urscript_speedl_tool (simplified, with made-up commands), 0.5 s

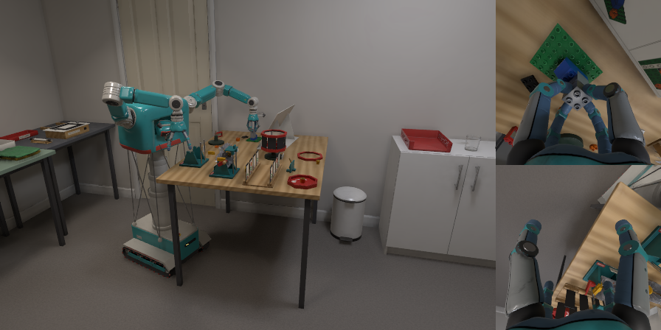R -351 490 1642, -1 100 0, 53 0 85, 126, tips 0 -73 123, 72 0 123, 0 72 123, -72 0 123. L 38 629 2498, 0 100 0, 91 0 -41, 25, tips 0 18 122, 20 0 122, 0 -21 122, -19 0 122. Base. Camera 714, 0 34 94, 100 0 0

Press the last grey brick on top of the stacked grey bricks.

right: speedl(in_tool([0.000, 0.000, 0.000, 0.00, 0.00, 0.00]), a=5)
right: rq_move(0)
right: set_thumb([0.000, 0.000, 0.000])
right: set_index([0.000, 0.000, 0.000])
right: set_middle([0.000, 0.000, 0.000])
right: set_ring([0.000, 0.000, 0.000])
left: speedl(in_tool([0.000, -0.001, 0.016, 0.00, 0.00, 0.00]), a=5)
left: rq_move(235)
left: set_thumb([0.000, 0.000, 0.000])
left: set_index([0.000, 0.000, 0.000])
left: set_middle([0.000, 0.000, 0.000])
left: set_ring([0.000, 0.000, 0.000])
set_base([0.000, 0.000, 0.000])
